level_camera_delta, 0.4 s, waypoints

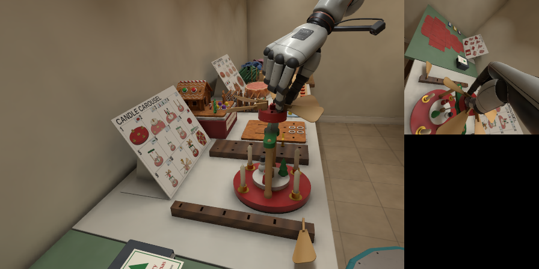R 190 200 599, -24 97 11, -78 -12 -61, 0, tips 20 51 176, 23 80 178, 9 64 91, -15 60 81, -31 59 73. Base. Camera 485, -4 41 91, 100 10 0

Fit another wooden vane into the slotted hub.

R500498500500500500509t502493500i499505500m500498513r500497511l501497509
